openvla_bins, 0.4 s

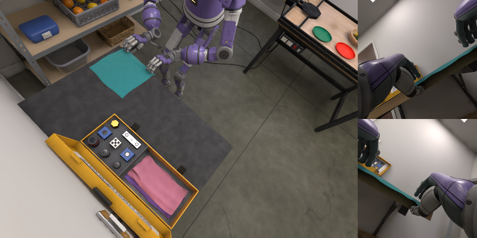R -288 -390 1077, -67 74 0, -10 -8 -99, 29, tips 15 25 124, 21 69 125, 4 69 125, -13 70 122. L -166 -277 1056, -68 74 0, 9 9 99, 25, tips 15 -28 124, 21 -67 125, 4 -69 125, -13 -70 122. Base. Camera 1663, 21 -40 -89

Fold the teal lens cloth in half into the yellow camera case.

127 129 127 126 126 129 73 128 130 128 128 125 128 129 126 128 128 125 128 127 128 128 126 128 128 71 128 126 128 128 130 128 129 130 128 128 131 128 128 128 128
